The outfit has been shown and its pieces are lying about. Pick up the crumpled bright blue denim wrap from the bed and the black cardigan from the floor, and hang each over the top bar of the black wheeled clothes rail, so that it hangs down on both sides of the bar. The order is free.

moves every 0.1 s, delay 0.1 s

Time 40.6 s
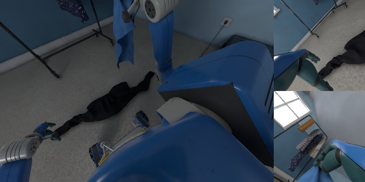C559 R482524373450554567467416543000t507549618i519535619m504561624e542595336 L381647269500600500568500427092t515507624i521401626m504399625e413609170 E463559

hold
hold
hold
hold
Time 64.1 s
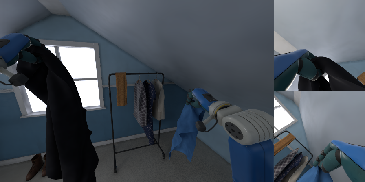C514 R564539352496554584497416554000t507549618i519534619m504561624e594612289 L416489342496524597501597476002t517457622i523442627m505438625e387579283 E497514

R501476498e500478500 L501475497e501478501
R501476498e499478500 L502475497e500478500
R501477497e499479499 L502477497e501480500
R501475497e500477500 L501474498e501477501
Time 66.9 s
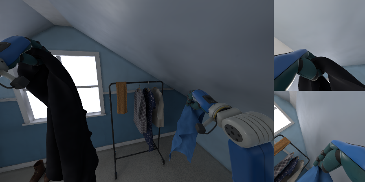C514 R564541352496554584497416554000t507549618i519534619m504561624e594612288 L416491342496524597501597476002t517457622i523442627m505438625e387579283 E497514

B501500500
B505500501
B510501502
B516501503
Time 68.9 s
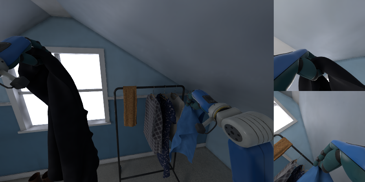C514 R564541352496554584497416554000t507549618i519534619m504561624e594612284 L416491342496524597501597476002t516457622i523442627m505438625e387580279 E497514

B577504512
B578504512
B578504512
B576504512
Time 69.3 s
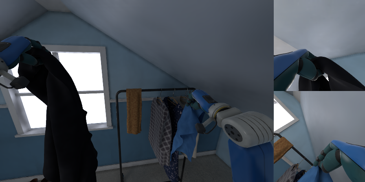C514 R564541352496554584497416554000t507549618i519534619m504561624e594612288 L416491342496524597501597476002t516457622i523442627m505438625e387579283 E497514

B574504512
B573503512
B571503511
L501497496 B568503511
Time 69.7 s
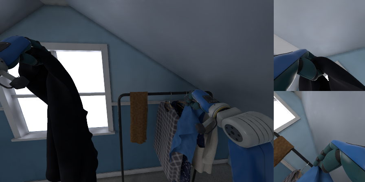C515 R564541352496554584497416554000t507549618i519534619m504561624e594612287 L416491342496524597501597476002t516457622i523442627m505438625e387579282 E497514

B565504510
B561503510
B557503509
B553502508
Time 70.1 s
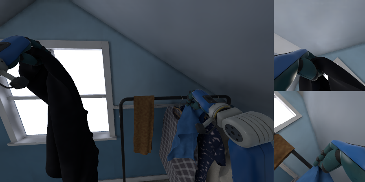C515 R564541352496554584497416554000t507549618i519534618m504561624e594612287 L416491342496524597501597476002t516457622i523442627m505438625e387579282 E497514

B549502508
B544502507
B538502506
B532502505
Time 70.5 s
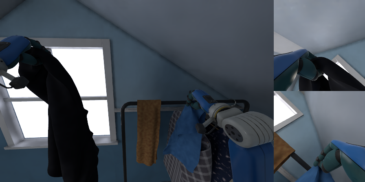C515 R564541352496554584497416554000t507549618i519534619m504561624e594612285 L416491341496524597501597476002t516457622i523442627m505438625e387579280 E497514

B528501505
B522501504
B516501502
B510501501
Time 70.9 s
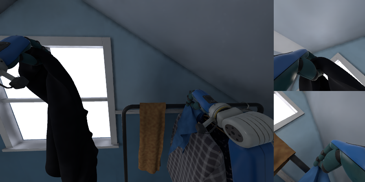C515 R564541352496554584497416554000t507549618i519534619m504561624e594612286 L416491341496524597501597476002t516457622i523442627m505438625e387579281 E497514

hold
hold
hold
hold
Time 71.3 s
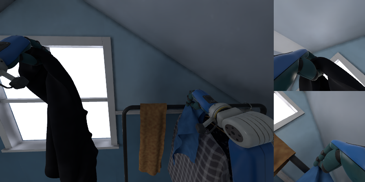C515 R564540352496554584497416554000t507549618i519534619m504561624e594612287 L416491341496524597501597476002t516457622i523442627m505438625e387579282 E497514

hold
hold
hold
hold
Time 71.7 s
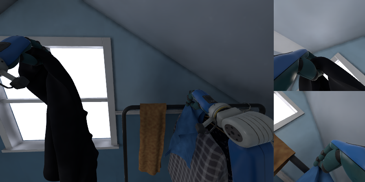C514 R564540352496554584497416554000t507549618i519534619m504561624e594612288 L416491342496524597501597476002t516457622i523442627m505438625e387579283 E497514

hold
hold
L501498497
hold
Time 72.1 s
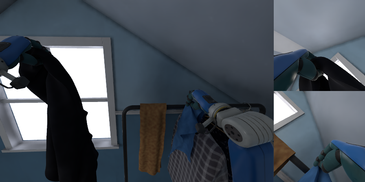C514 R564540352496554584497416554000t507549618i519534619m504561624e594612288 L416491342496524597501597476002t516457622i523442627m505438625e387579283 E497514

L501498498
hold
hold
hold
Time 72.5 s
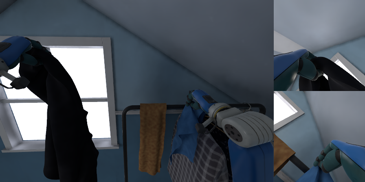C514 R564541352496554584497416554000t507549618i519534619m504561624e594612288 L416491342496524597501597476002t516457622i523442627m505438625e387580283 E497514

hold
hold
hold
hold
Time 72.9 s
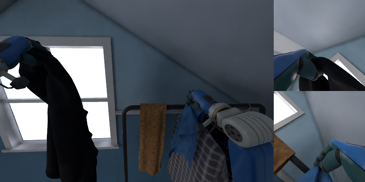C514 R564540352496554584497416554000t507549618i519534619m504561624e594612288 L416491342496524597501597476002t516457622i523442627m505438625e387580283 E497514

hold
hold
hold
hold
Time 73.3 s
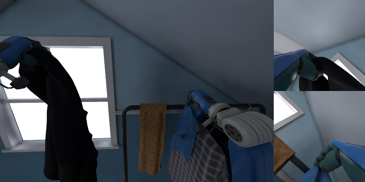C514 R564540352496554584497416554000t507549618i519534619m504561624e594612288 L416491342496524597501597476002t516457622i523442627m505438625e387580283 E497514

hold
hold
hold
hold
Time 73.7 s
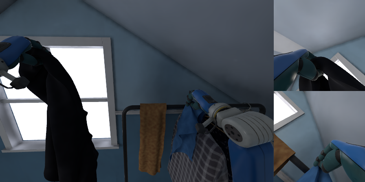C514 R564540352496554584497416554000t507549618i519534619m504561624e594612288 L416491342496524597501597476002t516457622i523442627m505438625e387580283 E497514

hold
hold
hold
hold
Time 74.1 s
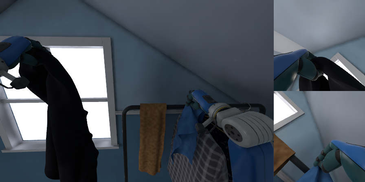C514 R564540352496554584497416554000t507549618i519534619m504561624e594612288 L416491342496524597501597476002t516457622i523442627m505438625e387580283 E497514

hold
hold
hold
hold
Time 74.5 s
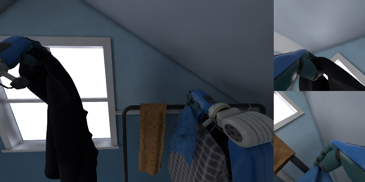C514 R564540352496554584497416554000t507549618i519534619m504561624e594612288 L416491342496524597501597476002t516457622i523442627m505438625e387580283 E497514

hold
hold
hold
hold
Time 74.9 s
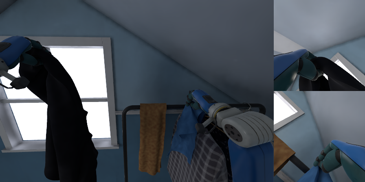C514 R564540352496554584497416554000t507549618i519534619m504561624e594612288 L416491342496524597501597476002t516457622i523442627m505438625e387580283 E497514

hold
hold
hold
hold
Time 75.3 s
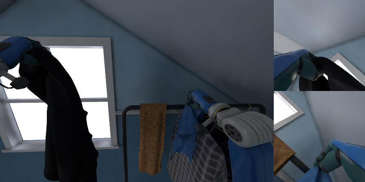C514 R564540352496554584497416554000t507549618i519534619m504561624e594612288 L416491342496524597501597476002t516457622i523442627m505438625e387580283 E497514

hold
hold
hold
hold
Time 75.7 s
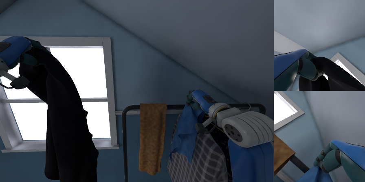C514 R564540352496554584497416554000t507549618i519534619m504561624e594612288 L416491342496524597501597476002t516457622i523442627m505438625e387580283 E497514

hold
hold
hold
hold
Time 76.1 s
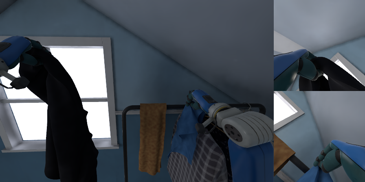C514 R564540352496554584497416554000t507549618i519534619m504561624e594612288 L416491342496524597501597476002t516457622i523442627m505438625e387580283 E497514

hold
hold
hold
hold
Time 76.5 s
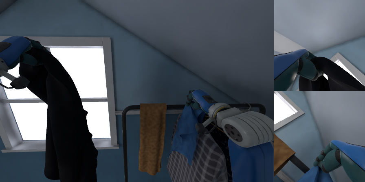C514 R564540352496554584497416554000t507549618i519534618m504561624e594612288 L416491342496524597501597476002t516457622i523442627m505438625e387580283 E497514

hold
hold
hold
hold
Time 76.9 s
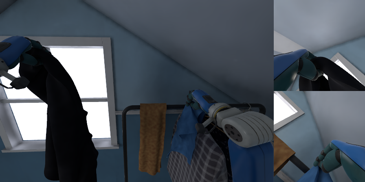C514 R564540352496554584497416554000t507549618i519534619m504561624e594612288 L416491342496524597501597476002t516457622i523442627m505438625e387580283 E497514

hold
hold
hold
hold
